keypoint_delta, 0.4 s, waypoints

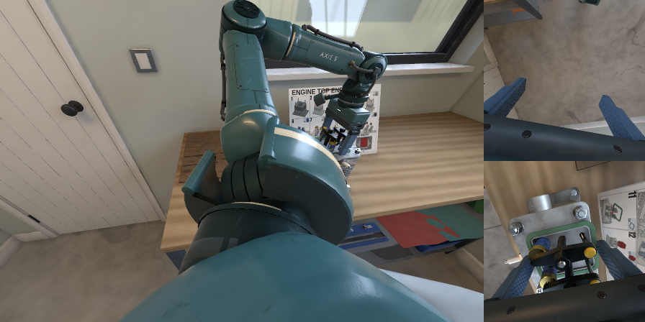R 291 284 436, -1 100 1, -16 -1 99, 94. L -459 230 -36, 0 100 0, -22 0 -98, 110. Base. Head -77 40. Camera 455, 0 64 77, 100 0 0

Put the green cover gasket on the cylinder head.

R500504500499501508501501492 L500500500 B500500500 E501500
